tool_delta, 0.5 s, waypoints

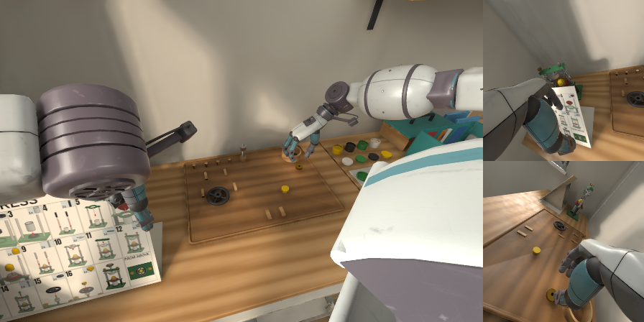R 229 550 657, -1 100 0, -98 -1 -18, 42, tips 22 27 153, 34 89 154, 9 89 154. L -210 342 249, 0 100 0, 78 0 -62, 46, tips 21 -12 153, 21 -103 155, 8 -54 93. Base. Head -52 42. Camera 639, 0 66 75, 100 0 0

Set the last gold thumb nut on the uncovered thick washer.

R500488533501500497501t499500500i500500500m500500500 L500499501500500499499t500500500i500500500m500500499 B500500500
